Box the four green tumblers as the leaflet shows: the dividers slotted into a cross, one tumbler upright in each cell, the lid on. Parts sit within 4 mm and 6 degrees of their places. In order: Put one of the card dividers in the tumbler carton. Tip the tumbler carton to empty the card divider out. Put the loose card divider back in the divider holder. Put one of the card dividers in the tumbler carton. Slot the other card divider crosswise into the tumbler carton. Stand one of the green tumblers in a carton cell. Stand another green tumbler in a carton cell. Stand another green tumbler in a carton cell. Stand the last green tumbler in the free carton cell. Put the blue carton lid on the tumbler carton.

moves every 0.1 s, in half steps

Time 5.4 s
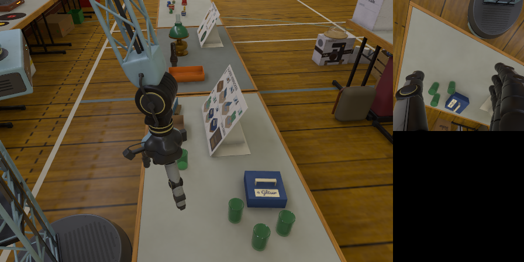C538 R478648383500600500454500589152t500408676i530590678m500590678r470590678e437471392

hold
B505500500
B518500500
B532500500
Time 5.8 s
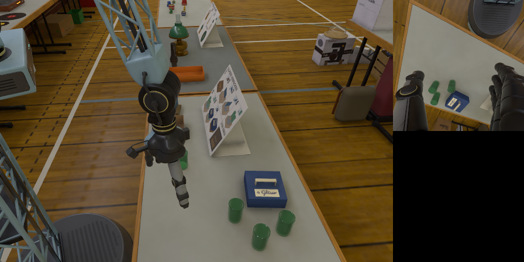C538 R482647385500600500454500589152t500408676i530590678m500590678r470590678e440471393

B539500500
B534500500
B520500500
hold
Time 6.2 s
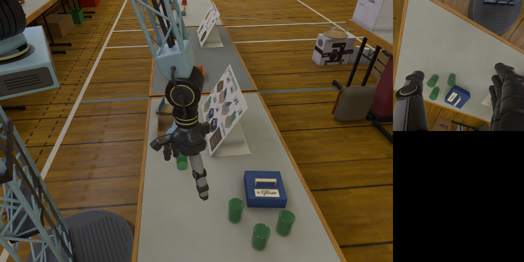C538 R493648391500600500454500589152t500408676i530590678m500590678r470590678e452471400

hold
hold
hold
hold
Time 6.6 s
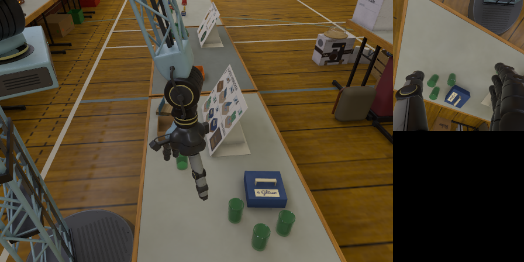C538 R493648391500600500454500589152t500408676i530590678m500590678r470590678e452471400

hold
R497502514500498500500t500502500i500498500m500498500r500498500
R496508532500496500500t500505500i500495500m500495500r500495500
R493514558500492500500t500508500i500492500m500492500r500492500
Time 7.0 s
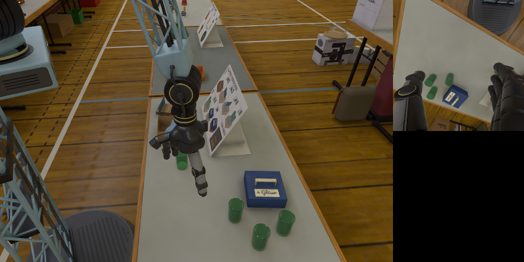C538 R492649394500600500453500588152t500410676i530588678m500588678r470588678e453471401

R489520579502488500500t500510500i500490500m500490500r500490500
R488524595502486500500t500510499i500490499m500490499r500490499
R487526603502486502500t500509499i500489499m500489499r500489499
R486526605502486502500t500507500i500490500m500490500r500490500
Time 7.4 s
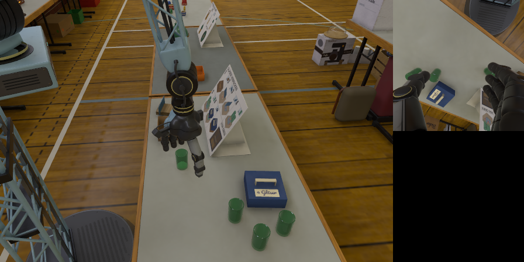C538 R490653413499600501445499583130t500422676i530574678m500574678r470574678e458473413

R486526607502484500500t500506500i500489500m500489500r500489500
R484528605502484500500t500506500i500489500m500489500r500489500
R486526605502486500500t500507500i500488500m500488500r500488500
R486526605502486500500t500508499i500489500m500489500r500489500
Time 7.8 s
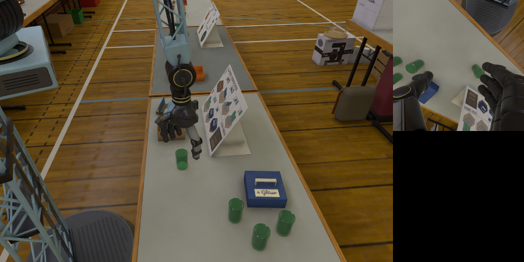C538 R487660438498600502435498576107t500430676i530560678m500560678r470560678e464477430

R486526605502484500500t500509499i500489500m500489500r500489500
R484526605502484502500t500509500i500488500m500489500r500489500
R486526605502486502500t500510500i500488500m500488500r500488500
R486528605502486500500t500511500i500488500m500488500r500488500
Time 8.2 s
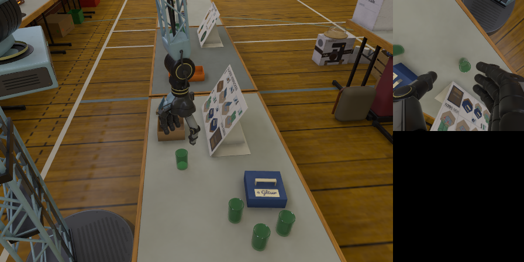C538 R484666461497600502427496568083t500440676i530546678m500546678r470546678e467482448

R486526605502484500500t500511500i500488500m500488500r500488500
R484526605502484500500t500510500i500488500m500488500r500488500
R484526605502486502500t500510500i500488500m500488500r500488500
R486526605502486502500t500511500i500488500m500488500r500488500e492528586
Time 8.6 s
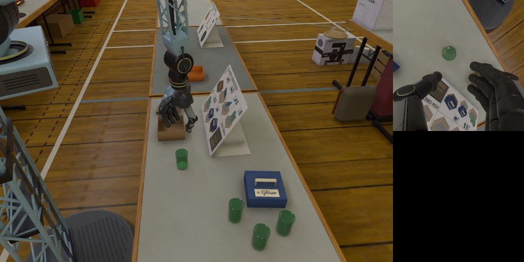C538 R481671481496600503421495561061t500450676i530534678m500534678r470534678e468488465

R486526605502484500500t500512500i500490500m500490500r500490500e490530588
R486526605502484500500t500512500i500495500m500495500r500495500
R486526605502486500500t500512500i500497500m500496500r500496500
R487526603502486500500t500512500m500498500r500498500
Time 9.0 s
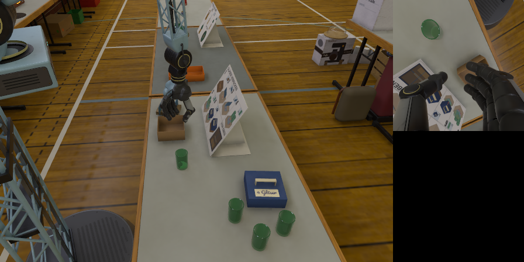C538 R478677506494600503414493550037t500464676i530525678m500525678r470525678e466494483

R484526605502484502500m500499500r500499500
R486526605502484502500t500507498i500495499m500495499r500495499
R486528605502486500500t500501500i500499500m500499500r500499500
R486526605502486500500t500503500
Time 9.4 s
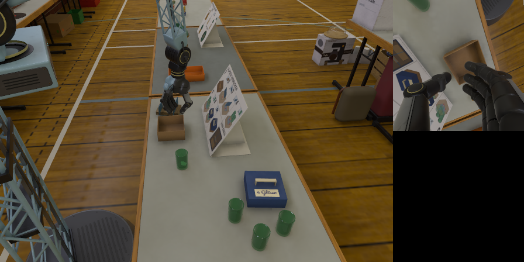C538 R475683529492600503409492540027t500471675i530522678m500522678r470522678e462502497

R484526605500486500500t500506498i500498499m500498499r500498499
R486526605500484500500t500515495i500493498m500493498r500493498
R486526605502484500500t500501500i500501500m500502500r500502500e475544558
R487526603502486502500t500498502e476544552
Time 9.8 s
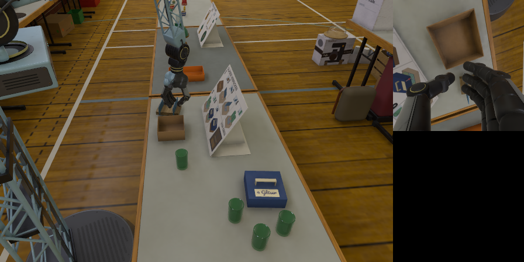C538 R472689551491600502405491529018t500479673i530520677m500520677r470520677e457512510

R487526603502486502500
R487526599502486500500
R487524591502488500500
R488518577502490500500
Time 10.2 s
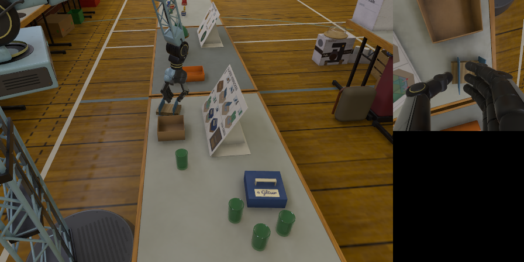C538 R470694570489599502403489521025t500475676i530523678m500524678r470524678e453523520

R493514562502492500500
R497510540502494500500
R498506524
R498502510502498498500
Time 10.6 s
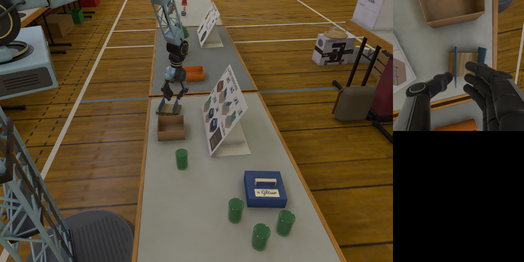C538 R469696580489599502402489516026t500475676i530523678m500524678r470524678e451529524

hold
R500498500500500500500
hold
hold
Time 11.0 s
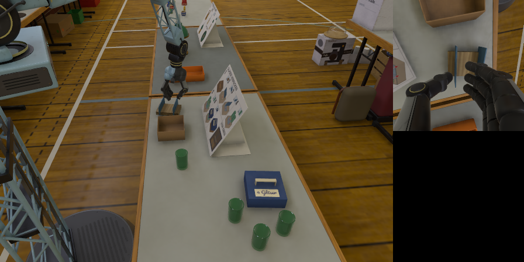C538 R469696580489599502402489516026t500475676i530523678m500524678r470524678e451529524

R498512498t500502500i500499500m500499500r500499500
R499528496500498500500t500505500i500496500m500496500r500496500
R501544496
R501552496t500505500i500496500m500496500r500496500
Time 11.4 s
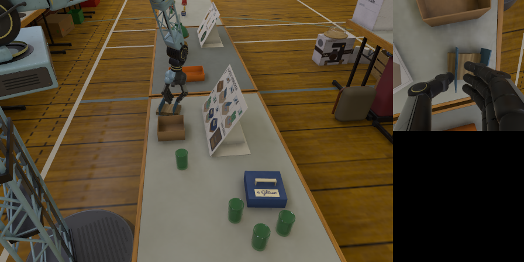C538 R468703579489599501402489515019t500479676i530520678m500520678r470520678e451533525

R499544496t500505500i500496500m500496500r500496500
R500528500t500505500i500496500m500496500r500496500
Rt500505500i500496500m500496500r500496500
R500504500t500505500i500496500m500496500r500496500
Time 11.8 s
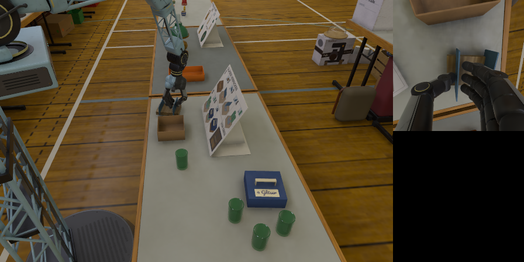C538 R468708579489599502402489515009t500484676i530515678m500516678r470516678e452540525

Rt500505500i500496500m500496500r500496500
R500500498t500505500i500496500m500496500r500496500
Rt500501500i500496500m500496500r500496500
Rt500499500i500496500m500496500r500496500
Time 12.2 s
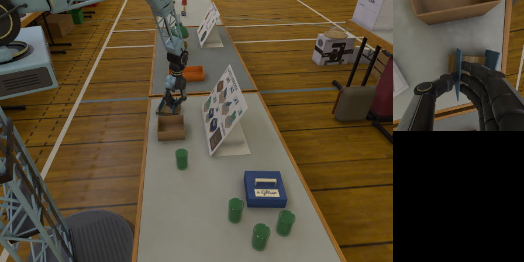C538 R469708579489599502402489515002t500487676i530512678m500512678r470512678e452539525

Ri500501500m500496500r500496500
Ri500501500m500495500r500495500
R500498500t500504499i500499500m500501500r500501500
R500488500t500507497i500497499m500500499r500500499
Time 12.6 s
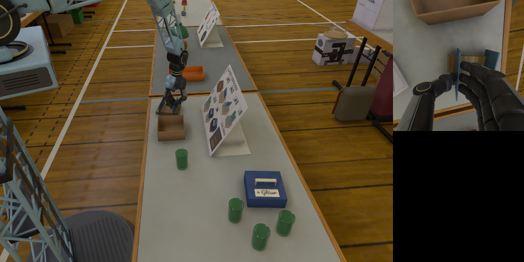C538 R468708579489599502402489515001t500486676i530511678m500510678r470510678e452539525

R500474498t500509497i500496499m500499499r500500499
R499450494502496500500m500497499r500498499e497450495
R499430486502492498500m500497499r500497499e501430486
R498432459502490498500t500506498i500496499r500496499e507422473
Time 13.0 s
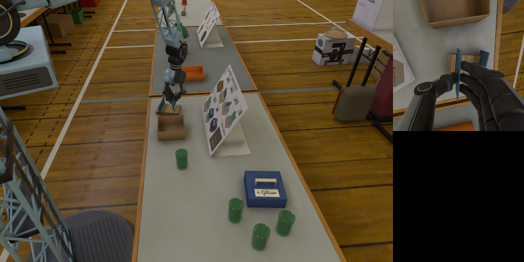C538 R468697577490599503401490511000t500488676i530510678m500511678r470511678e451529524

R495448428502488500500
R497470408504486501500
R496488402504488501500
R495498397502488500500
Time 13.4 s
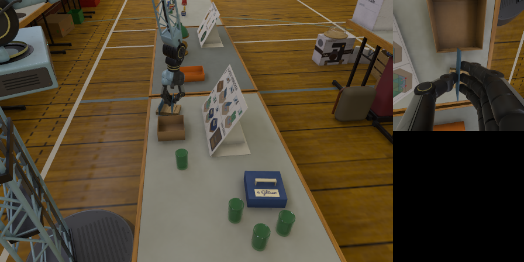C538 R467691557490599505401490502000t500488676i530510678m500510678r470510678e456517514

R494498399502488500500
R493500405502490500500
R496498414502490500500
R497500430502492500500
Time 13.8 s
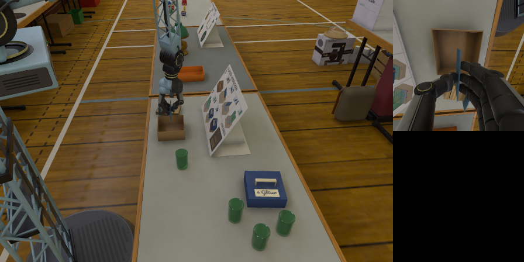C538 R466691540490599506401491495000t500488676i530510678m500510678r470510678e462512503

R496500446502494502500
R498500465500496502500
R500498478
R500500490
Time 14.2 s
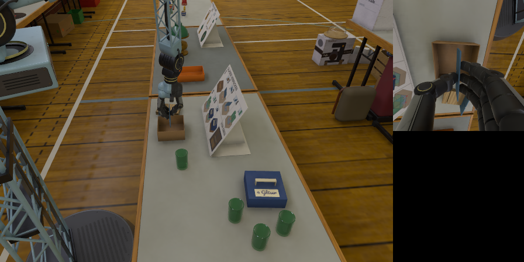C538 R466691531489599506401490491000t500488676i530510678m500510678r470510678e465511498

R499500496
hold
hold
hold
R502508500502500502500
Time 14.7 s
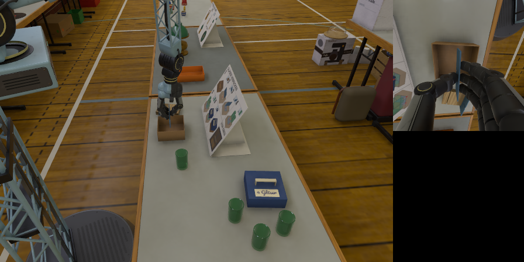C538 R466691531489599506401490491000t500488676i530510678m500510678r470510678e465511498

R504518499
R505522495
R501520496500500502500
R498516498496500501500
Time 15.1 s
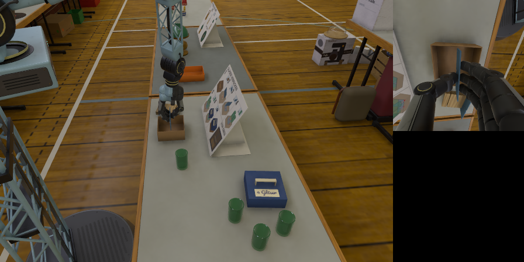C538 R466695531488599506401488491000t500488676i530510678m500510678r470510678e468515496

R500510498492502499500
R501510504490502498500
R499516508492500499500
R500528502
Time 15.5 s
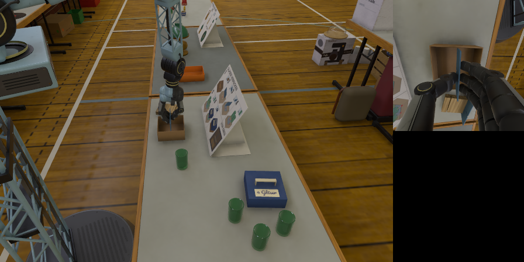C538 R466698531488599501401488493000t500488676i530510678m500510678r470510678e465517502

R500538500498500500500
R500544500
R498546500
R500536500
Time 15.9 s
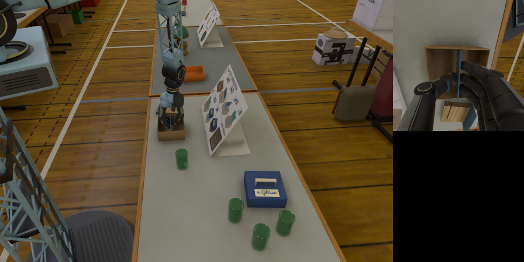C538 R466707531488599500401488493000t500488676i530510678m500510678r470510678e466526504

R500522500
R500510500
hold
hold
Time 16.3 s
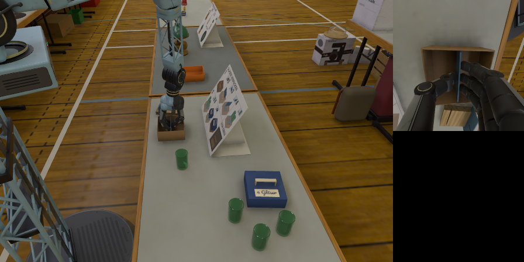C538 R466710531488599500401488493000t500488676i530510678m500510678r470510678e466528505

Rt500503499i500498499m500498499r500498499
Rt500499500i500499500m500499500r500499500
Ri500501500m500501500r500501500
Rt500499500
Rt500499500i500502500m500502500r500502500
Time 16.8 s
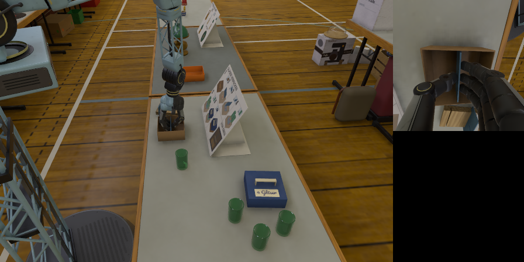C538 R466710531488599500401488493002t500486676i530511678m500511678r470511678e466529505

Rt500499500i500502500m500502500r500502500
Rt500495500i500505500m500505500r500505500
Rt500494500i500506500m500505500r500505500
hold
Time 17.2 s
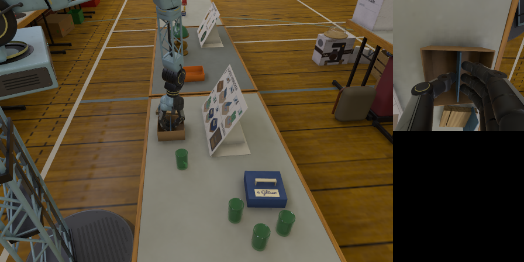C538 R466710531488599500401488493010t500482676i530516678m500516678r470516678e466529505

hold
Ri500501500
hold
hold
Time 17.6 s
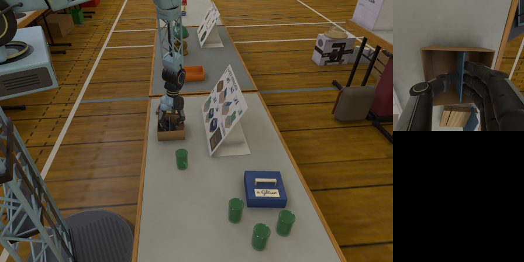C538 R466710531488599500401488493014t500480676i530518678m500517678r470517678e466529505

hold
R500484500t500497500i500503500m500503500r500503500e496484501
R499468504t500494500i500506500m500507500r500506500e491470502
R492452523500504500500m500506500r500506500e482456511
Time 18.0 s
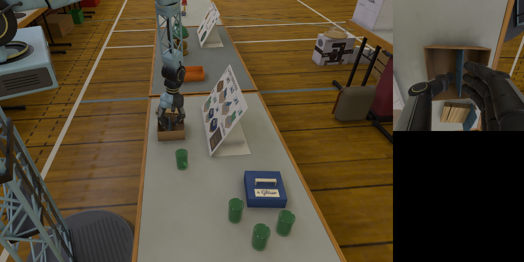C538 R466707531488599500401488493018t500478676i530520678m500519678r470519678e465526505

R482448543500510500500
R470460574498512500500
R464480595498512500500
R458492606500514500500
